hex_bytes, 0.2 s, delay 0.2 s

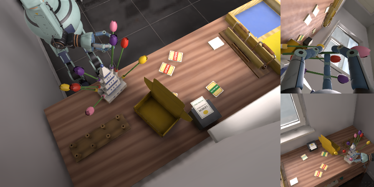R -168 771 562, 99 17 -2, 17 -98 9, 19, tips 0 -23 146, 20 11 147, -7 4 144. Base. Camera 1007, -3 93 36, 100 3 0

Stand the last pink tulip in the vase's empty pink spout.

7E076B8327F78217FBE26800800800800800800800800800800800800
